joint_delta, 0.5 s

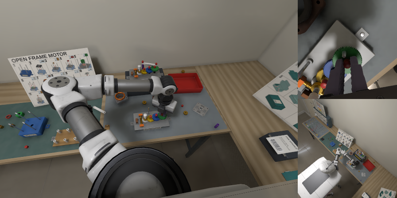R joints -41 93 102 128 95 79 -52, 585 -138 76, 0 0 -100, -58 -81 0, 12. Torso joints 681. Base. Head -9 52. Camera 243 -11 666, 61 -9 -79, -15 -99 0

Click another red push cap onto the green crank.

R501502498501496501499488 T499 B500500500 E500500
